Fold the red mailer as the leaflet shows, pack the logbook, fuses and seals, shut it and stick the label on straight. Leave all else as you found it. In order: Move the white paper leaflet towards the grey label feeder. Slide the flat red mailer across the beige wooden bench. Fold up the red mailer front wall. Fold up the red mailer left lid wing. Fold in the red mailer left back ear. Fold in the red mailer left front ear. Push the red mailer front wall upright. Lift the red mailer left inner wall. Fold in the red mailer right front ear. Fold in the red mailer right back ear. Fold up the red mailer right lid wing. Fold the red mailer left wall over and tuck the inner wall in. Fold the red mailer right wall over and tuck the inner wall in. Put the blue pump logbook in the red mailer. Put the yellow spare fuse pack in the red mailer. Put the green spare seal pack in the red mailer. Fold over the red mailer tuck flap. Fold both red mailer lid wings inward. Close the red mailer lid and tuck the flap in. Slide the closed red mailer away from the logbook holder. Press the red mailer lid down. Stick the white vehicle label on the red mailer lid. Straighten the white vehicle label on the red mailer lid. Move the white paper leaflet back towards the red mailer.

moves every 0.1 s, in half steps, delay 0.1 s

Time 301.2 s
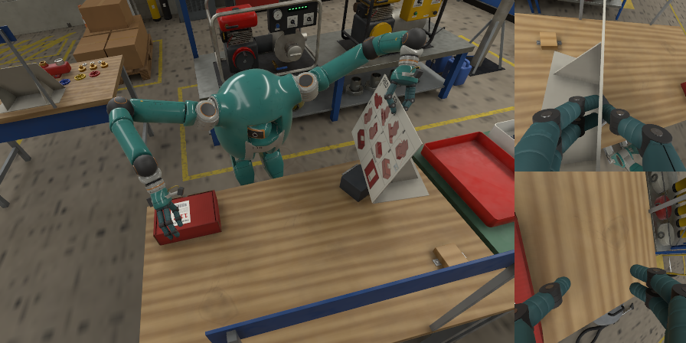C547 R416709379530581451508446416069t500456645i512543647m488542647e361647472 L610659459476579443403476507000t500508645i512493646m488494645e615648558

L412498461500530500500
L411498463499530502500i500514493m500515493
L411500463499530502500
L413502466500532500500e506512421
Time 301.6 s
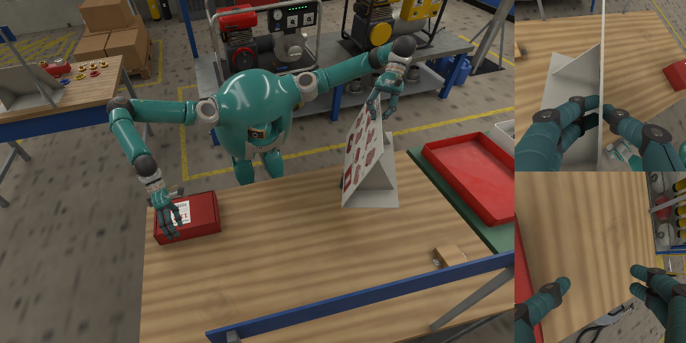C547 R416709379530581451508446416069t500456645i512543647m488542647e361647472 L590659450464578449407476528000t500508645i512493646m488494645e620653544

L411502465500534500500
L411502465500536500500
L413504466499538502500
L411504465499538502500
